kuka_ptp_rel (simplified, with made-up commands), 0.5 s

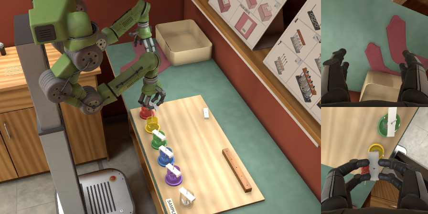R joints -13 -52 84 82 120 148 -71, 357 -132 158, 1 0 -100, -91 -40 -1, 17, tips 19 -17 130, 18 15 130, -18 16 130, -18 -17 131. L joints 22 -22 82 52 122 145 25, 451 346 167, 0 0 -100, -26 97 0, 126, tips 18 74 147, 18 -74 146, -18 -74 147, -18 74 147. Torso joints 822. Base. Camera 8 -1431 1301, 22 73 -65, 95 -30 -2

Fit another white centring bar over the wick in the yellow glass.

R: PTP_REL {A1 -1.35, A2 -0.69, A3 -1.09, A4 1.56, A5 0.33, A6 -0.33, A7 1.39}
R: GRIP(2.1)
R: SET_index({index_x 0.0, index_y -0.6, index_z 0.9})
R: SET_ring({ring_x 0.0, ring_y 0.9, ring_z -1.6})
L: PTP_REL {A1 0.04, A2 -0.13, A3 0.07, A4 0.08, A5 0.00, A6 0.02, A7 -0.05}
